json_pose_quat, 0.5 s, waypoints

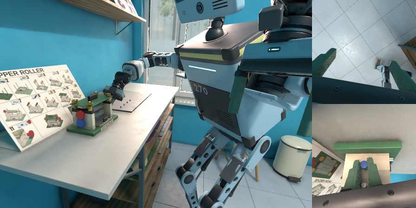R 518 -327 52, 57 44 -70, -75 63 -22, 15. L 350 394 267, 19 8 -98, 1 -100 -8, 110. Base. Camera 634 556 370, -41 -86 -32, -91 42 4
{"right": {"position": [0.518, -0.327, 0.052], "rotation": [0.383, -0.427, 0.816, 0.067], "gripper": 0.015}, "left": {"position": [0.350, 0.394, 0.267], "rotation": [0.041, -0.994, -0.002, -0.097], "gripper": 0.110}, "base": [0.000, 0.000, 0.000]}

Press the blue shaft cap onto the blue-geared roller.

{"right": {"position": [0.516, -0.329, 0.052], "rotation": [0.389, -0.427, 0.813, 0.071], "gripper": 0.000}, "base": [0.000, 0.000, -0.001]}
